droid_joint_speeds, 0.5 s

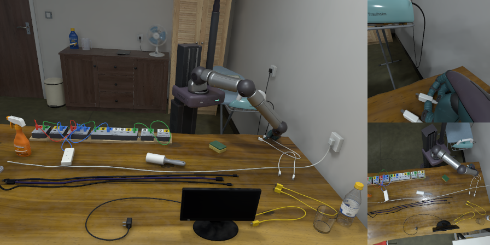R joints -15 87 39 64 3 55 -73, 360 397 760, -50 -16 -85, -31 95 0, 0, tips 18 36 106, 19 56 108, 7 45 64, -10 42 57, -22 41 52. Torso joints 735. Base. Camera 1505 -979 1647, -77 47 -43, 49 87 7

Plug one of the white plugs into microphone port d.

[0.20, -0.58, 0.12, 0.50, 0.10, -0.10, 0.22, 1.00, 0.000, 0.000, 0.000, 0.000, -0.002, -0.001, 0.000, 0.000, -0.002, 0.001, 0.002, -0.002, -0.001, 0.002, -0.002, 0.000, 0.000, 0.000, 0.000]
